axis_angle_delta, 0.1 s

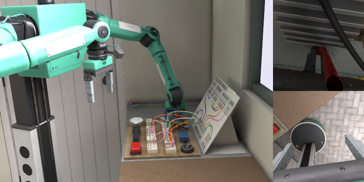R 456 -244 375, 0 0 -100, 1 -100 0, 110. L 430 576 4, -21 55 -81, -93 -37 -1, 11. Base. Camera 1026 -1109 671, -43 86 -27, 90 43 -5

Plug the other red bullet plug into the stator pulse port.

right position: 0.0 0.0 0.0
left position: 0.2 -0.2 0.9; rotation: -0.63 -0.78 0.00 0.7; gripper: 0.0
base: 0.0 0.0 0.0
